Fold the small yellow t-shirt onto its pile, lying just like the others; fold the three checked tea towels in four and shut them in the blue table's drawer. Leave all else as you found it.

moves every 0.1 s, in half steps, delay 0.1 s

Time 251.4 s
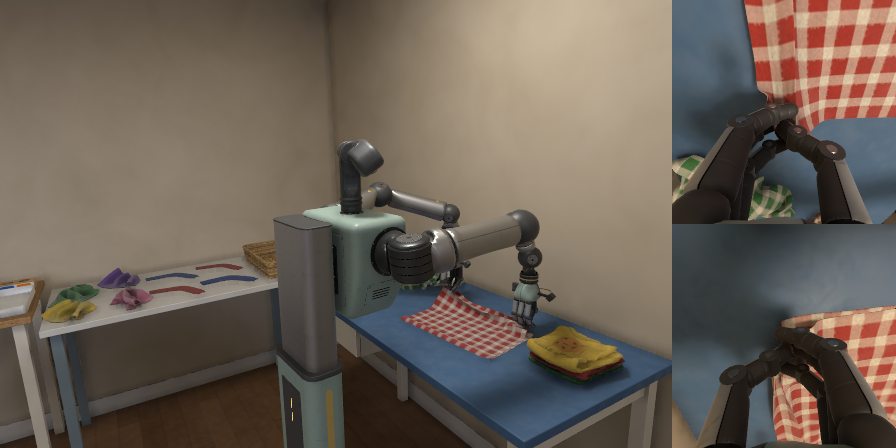C512 R655668604499600499417498444000t500499640i523499642m500515647r477500642e623569541 L609660672500600500412500452000t500500641i523506642m500487648r477503642e538563677

R477462482502506499500t500512494i500499500r500499500
R485474486500504498500m500482494
R490484491t500512493i500499500r500498500
R495492497500502500500t500512493i500498500
Rm500480493
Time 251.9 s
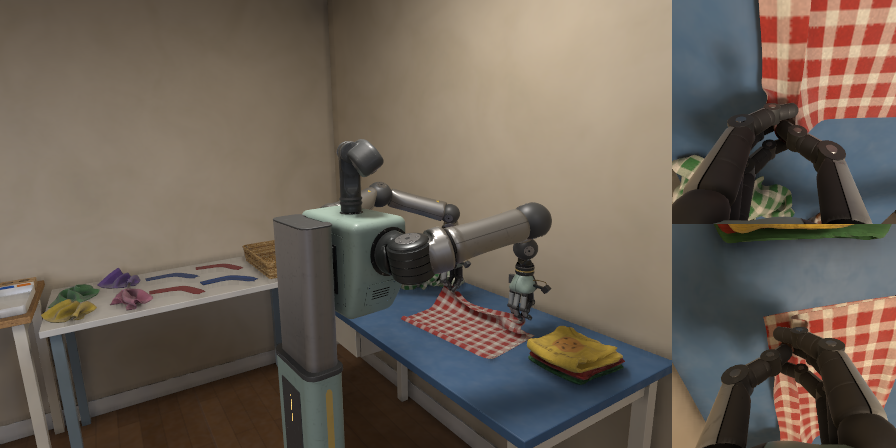C512 R651660601500600500415500447000t500500640i523498642m500516648r477499642e625565535 L609660672500600500412500452000t500500641i523506642m500487648r477503642e538563677

Rt500513493
Rr500499500
Rt500513492i500499499
Rt500513492i500498499m500479492r500498499
hold
Ri500499500
hold
Rt500512493i500501501r500500501
R500498498t500505497i500505502m500484494r500505502
R501498496501500502500t500494502i500511504m500490497r500511504
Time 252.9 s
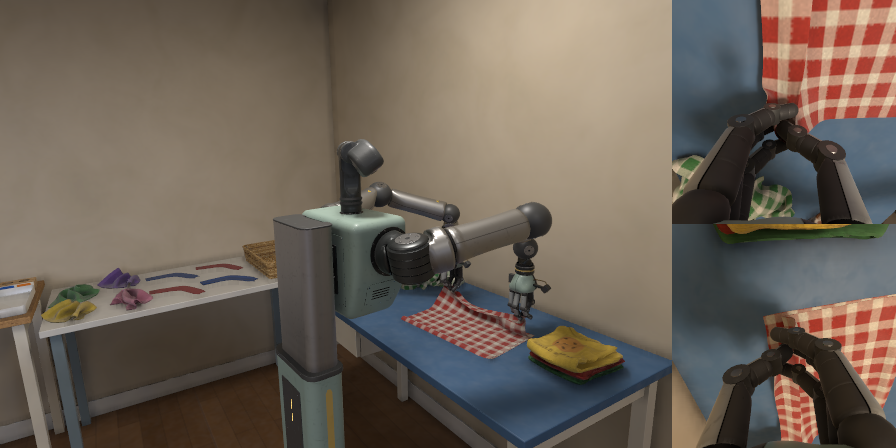C512 R651660601500600500415500448000t500501641i523496642m500516648r477497642e625565535 L609660672500600500412500452000t500500641i523506642m500487648r477503642e538563677

R504496493503500503500t500485504i500517505m500497498r500516505
R506496491t500488505i500511504m500493498r500510504
R506496493504500501500t500485504i500509502m500497498r500508502
R504496493503502503500t500494501i500503500r500503500
R504496493503502503500t500494500i500505500m500505500r500505500
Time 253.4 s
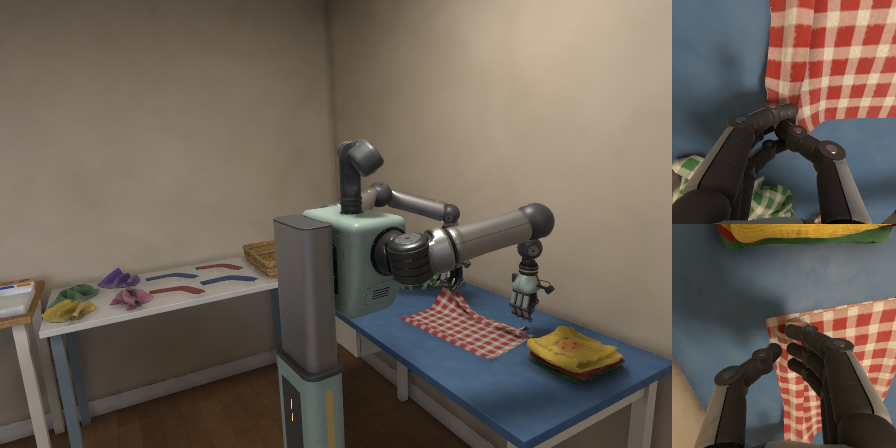C512 R653660599498600503414500448007t500485646i523511647m500510646r477511647e625565532 L609660672500600500412500452000t500500641i523506642m500487648r477503642e538563677

R504496493504500501500t500500499i500502500m500503500r500502500
R506496493504500501500t500497499i500505500m500505500r500505500
R506494493503500503500t500498500i500503500r500502500
R504496493503500503500t500495500i500506500m500506500r500505500
R504496493504500501500t500497500i500502500m500503500r500502500
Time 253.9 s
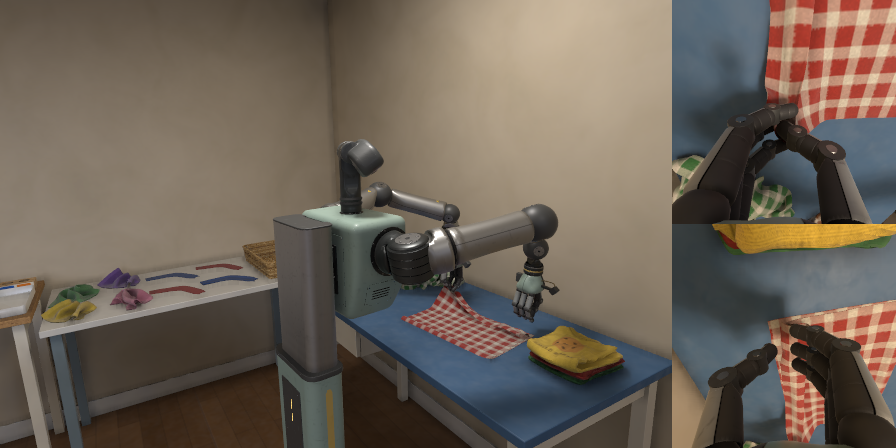C512 R655659598496600506414500448016t500482645i523517647m500516646r477516646e626565529 L609660672500600500412500452000t500500641i523506642m500487648r477503642e538563677

R504496493504502501500t500495500i500505500m500505500r500505500
R506494493503502503500t500497500i500502500m500502500r500503500
R506496493503500503500t500495500i500505500m500505500r500505500
R506496493504500501500t500497500i500502500m500502500r500502500
R504496493504500501500t500495500i500505500m500505500r500505500
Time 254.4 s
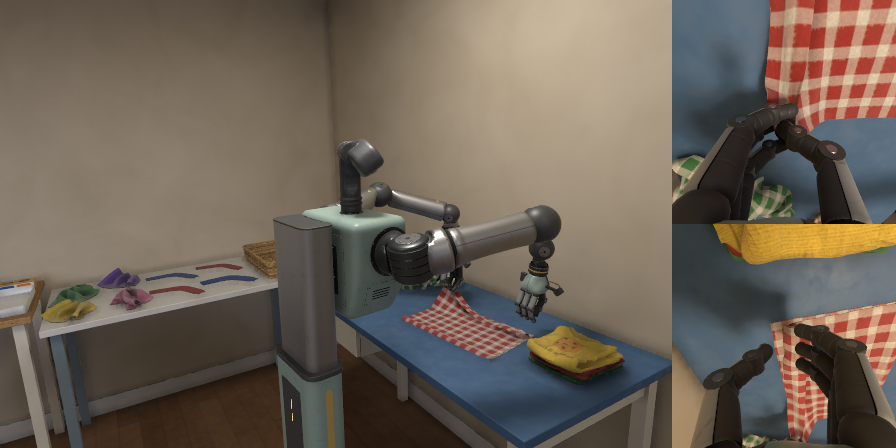C512 R657658596494599510414500449027t500477645i523522647m500522646r477522647e626566526 L609660672500600500412500452000t500500641i523506642m500487648r477503642e538563677

R504496493503500503500t500498500i500502500m500502500r500502500
Rt500495500i500505500m500505500r500505500
R501498496502500500500t500493500i500507500m500507500r500507500
R499498498t500490500i500510500m500510500r500510500
Rt500488500i500511500m500511500r500512500
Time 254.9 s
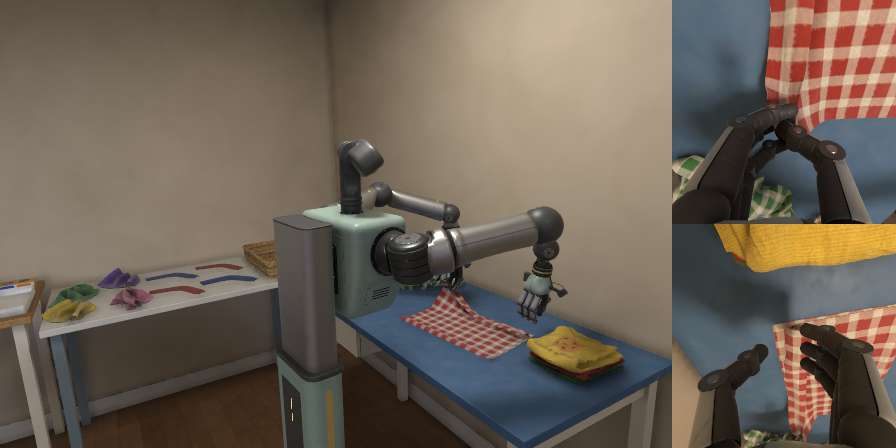C512 R658658595493599512414500449043t500469645i523530647m500530646r477529647e627566524 L609660672500600500412500452000t500500641i523506642m500487648r477503642e538563677

hold
Ri500505500
Rr500502500
hold
R496498501
hold
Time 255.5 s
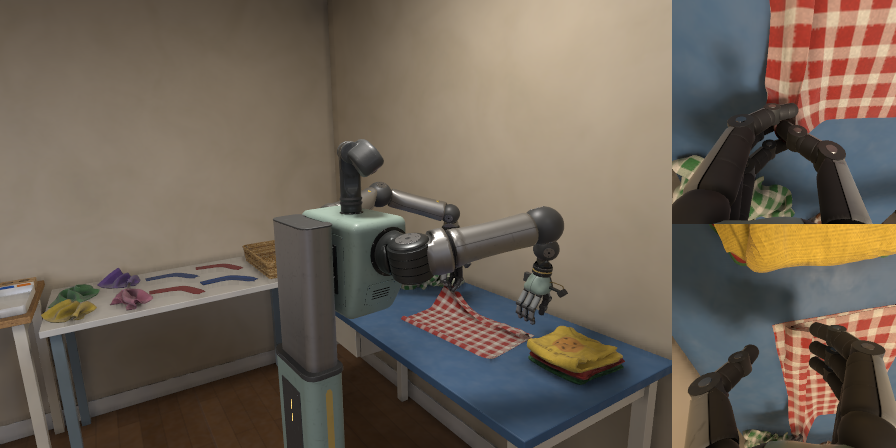C512 R658658596493599512414500449059t500461645i523537647m500537646r477538647e627566524 L609660672500600500412500452000t500500641i523506642m500487648r477503642e538563677

hold
hold
R494500501
R489502504498500500500t500502500i500498500m500499500r500498500
R480504508496498499500t500503500
R473508512494496499500t500508499i500496500m500496500r500496500
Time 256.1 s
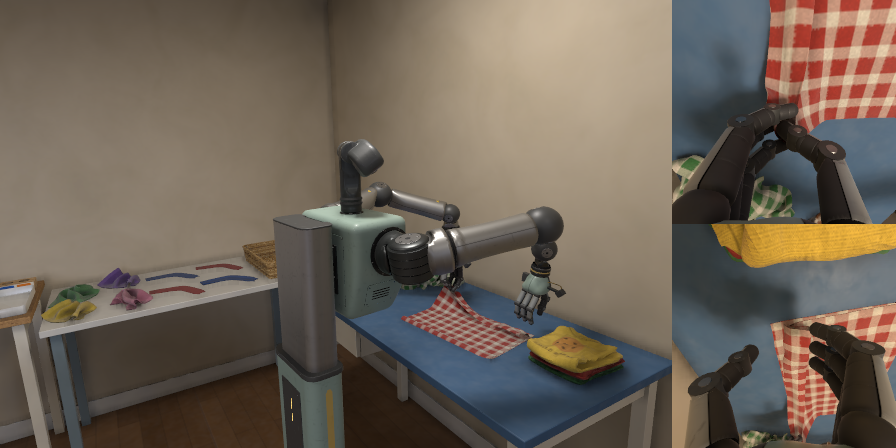C512 R656659597493599511414500448058t500462645i523536647m500537646r477537647e627566525 L609660672500600500412500452000t500500641i523506642m500487648r477503642e538563677

R465516517491496496500t500502500i500497500m500497500r500498500
R461524518489496495500t500504500i500495500m500495500r500495500
R463532516489494495500t500504500i500495500m500495500r500495500
R470536514489492495500i500495500m500495500r500495500e490512553
R477538509490494498500t500505500i500496500m500495500r500495500e489512545
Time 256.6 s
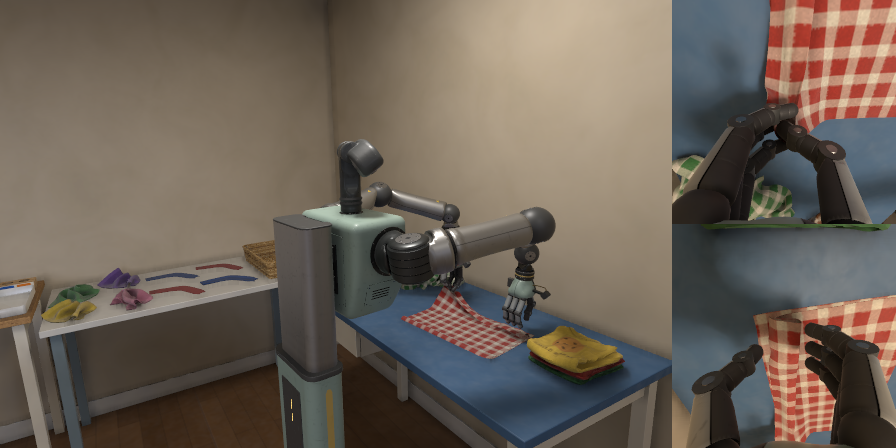C512 R647666601496600500417497444046t500467645i523531647m500531646r477531647e625568535 L609660672500600500412500452000t500500641i523506642m500487648r477503642e538563677

R485538505t500505500m500498500r500497500
R492534500498500500500t500512498i500494499m500495499r500494499
R496528499t500500501i500499500m500500501r500499500
R498518500t500499500m500499500
R498510500
